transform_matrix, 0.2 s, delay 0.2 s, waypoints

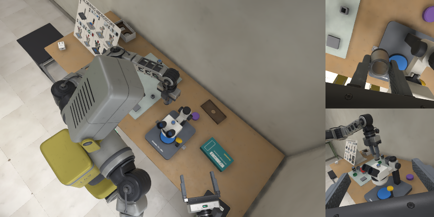R 253 -348 360, 55 83 -7, 83 -56 -1, 110. L 443 26 231, 1 0 -100, 22 -98 0, 33. Base. Camera 45 -296 1170, 33 28 -90, 75 -65 7
right matrix: 0.043 0.831 0.554 0.253 0.051 -0.556 0.830 -0.348 0.998 -0.008 -0.066 0.360; gripper: 0.110
left matrix: 0.977 0.215 0.009 0.443 0.215 -0.977 -0.002 0.026 0.008 0.004 -1.000 0.231; gripper: 0.033
base: 0.000 0.000 0.000

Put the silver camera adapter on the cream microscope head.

right matrix: 0.044 0.830 0.556 0.253 0.054 -0.557 0.828 -0.348 0.998 -0.006 -0.069 0.360
left matrix: 0.907 0.421 0.007 0.408 0.421 -0.907 -0.002 -0.041 0.005 0.005 -1.000 0.282; gripper: 0.023
base: 0.000 0.000 0.001
